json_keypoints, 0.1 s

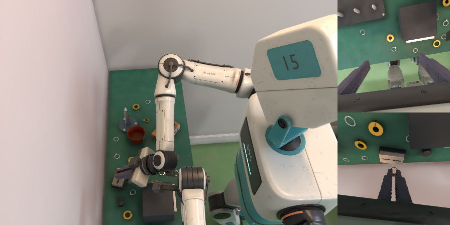R 550 -98 78, 66 -20 -73, 29 96 0, 8. L 321 99 182, 0 0 -100, 0 -100 0, 128. Base. Camera 391 417 1145, -3 -59 -80, -100 5 0
{"right": {"points": [471.3, -73.8, 165.2, 546.0, -111.4, 78.0, 554.2, -84.2, 78.0]}, "left": {"points": [320.8, 99.3, 301.8, 320.8, 25.5, 181.7, 320.7, 173.5, 181.9]}, "base": [0.0, 0.0, 0.000]}

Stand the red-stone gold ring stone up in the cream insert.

{"right": {"points": [470.3, -63.6, 148.6, 550.4, -101.1, 66.4, 557.8, -76.0, 66.4]}, "left": {"points": [320.7, 99.3, 301.7, 320.6, 25.3, 181.7, 320.5, 173.3, 181.8]}}
